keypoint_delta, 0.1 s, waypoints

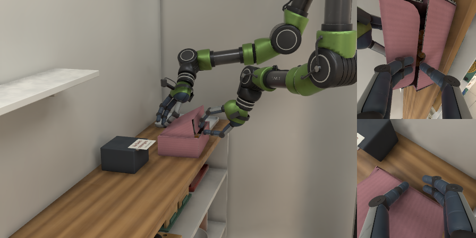R -54 448 1541, -52 83 -19, -38 -3 92, 27, tips 0 -24 146, 12 20 147, -12 20 147. L 86 454 1480, -84 49 21, 48 87 -11, 12, tips 0 15 145, 12 -14 147, -12 -14 147. Base. Camera 534, 0 28 96, 100 1 0

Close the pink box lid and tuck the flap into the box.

R561480507507494480486488478t500498500i500500500m500500500 L499501501503506497498499498t500500500i500499501m500497501 B500500500
